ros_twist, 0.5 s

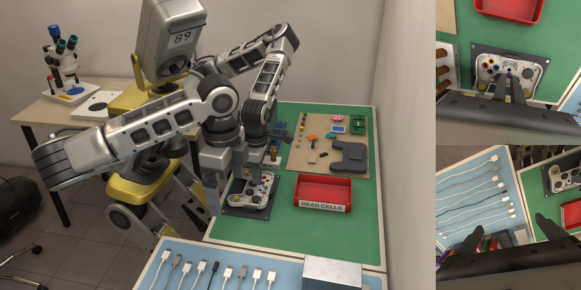R 354 -317 247, 0 0 -100, 0 100 0, 110. L 320 -44 63, 0 0 -100, 7 -100 0, 10. Base. Camera 607 -848 738, -37 75 -54, 92 39 -9

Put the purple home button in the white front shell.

right_twist: {linear: {x: 0.000, y: 0.000, z: 0.000}, angular: {x: 0.00, y: 0.00, z: 0.00}}
right_gripper: {position: 0.110}
left_twist: {linear: {x: 0.000, y: -0.001, z: -0.021}, angular: {x: 0.00, y: 0.00, z: 0.00}}
left_gripper: {position: 0.008}
cmd_vel: {linear: {x: 0.000, y: 0.000}, angular: {z: 0.000}}
